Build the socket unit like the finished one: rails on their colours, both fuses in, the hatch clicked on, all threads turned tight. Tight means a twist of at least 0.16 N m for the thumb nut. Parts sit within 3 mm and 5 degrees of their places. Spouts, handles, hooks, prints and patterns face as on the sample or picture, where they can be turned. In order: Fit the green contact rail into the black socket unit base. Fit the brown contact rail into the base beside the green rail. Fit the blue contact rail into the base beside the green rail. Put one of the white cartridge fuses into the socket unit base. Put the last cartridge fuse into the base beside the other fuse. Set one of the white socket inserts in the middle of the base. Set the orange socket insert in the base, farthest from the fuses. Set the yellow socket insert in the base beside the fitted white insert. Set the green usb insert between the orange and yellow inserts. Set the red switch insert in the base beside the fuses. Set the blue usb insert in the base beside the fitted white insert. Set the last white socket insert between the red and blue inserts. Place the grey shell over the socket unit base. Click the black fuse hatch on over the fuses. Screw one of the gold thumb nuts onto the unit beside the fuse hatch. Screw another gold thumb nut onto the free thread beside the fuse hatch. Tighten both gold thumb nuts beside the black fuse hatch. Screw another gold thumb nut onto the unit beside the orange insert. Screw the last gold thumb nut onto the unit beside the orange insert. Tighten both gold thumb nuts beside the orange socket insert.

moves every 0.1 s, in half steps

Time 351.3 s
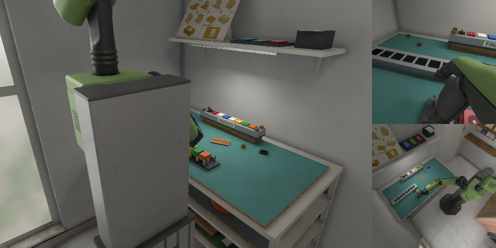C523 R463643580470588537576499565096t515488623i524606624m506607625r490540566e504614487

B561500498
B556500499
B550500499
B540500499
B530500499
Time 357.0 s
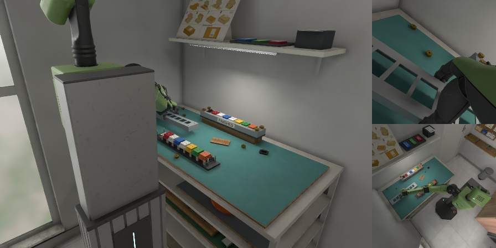C523 R476647625500600499574501567078t515502625i524595626m506595625r490542556e470596535

hold
hold
R491494498506494497500
R481488495509486494500
R473484487513478492500
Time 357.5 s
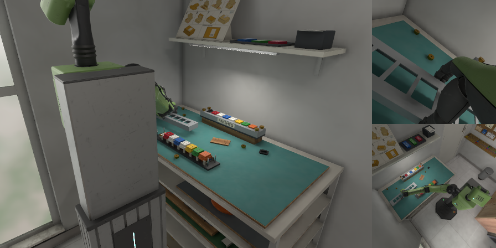C523 R473646625503600504569495572078t515502625i524595626m506595625r490542556e472598533

R466482480516474489500
R462482470517472491500
R461484464517470491500
R462484458517470491500
R465486452515470493500t501538496r500501500
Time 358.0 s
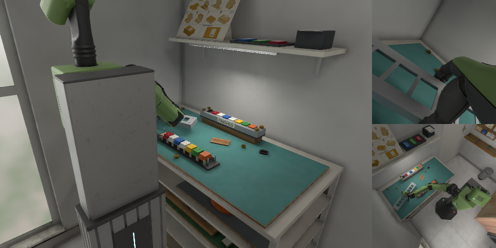C523 R464641616509597522546477586078t515502625i524595626m506595625r490542556e485606521

R466488447515468493500
R470490447513468494500
R474490448511468494500
R477492451511468494500
R482496457509466496500
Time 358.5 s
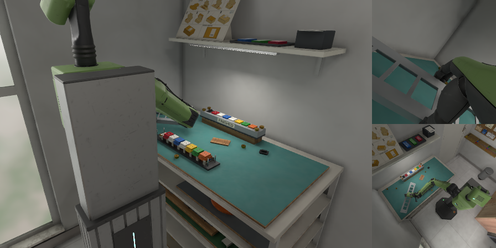C523 R458638604507594534520465592078t515502625i524595626m506595625r490543556e502603511

R485500462507466495500
R489502472505466495500
R492502479505466495500
R495502485503466493500
R496502489501464494500
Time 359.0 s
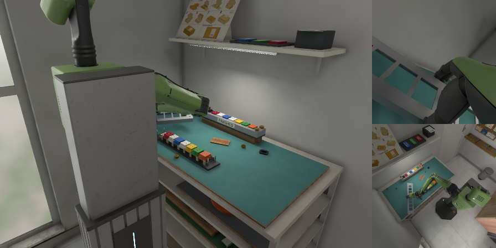C523 R455638597499591541484460590078t515502625i524595626m506595625r490543556e515588509

R497502492499464494500
R499500496499466492500
R498498500499466492500
R496496501499466492500
R496496501498466490500
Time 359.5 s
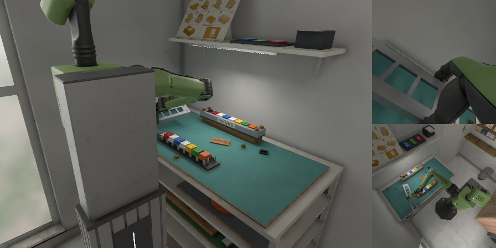C523 R454638596492592538453463580078t515502625i524595626m506595625r490543556e519571515

R496494501496466491500
R496492501496466491500
R496490501496468491500
R496488499496468491500
R493488497496466491500
